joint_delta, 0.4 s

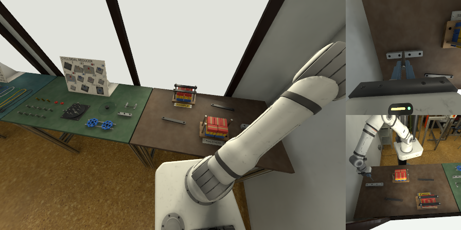R joints 59 33 94 0 53 -44, 350 -492 187, 0 -1 -100, 27 96 -1, 11. Torso joints 568. Base. Camera -2 144 741, 61 -5 -79, -9 -100 0

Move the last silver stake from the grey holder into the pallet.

R436381711501412564496 B500500500
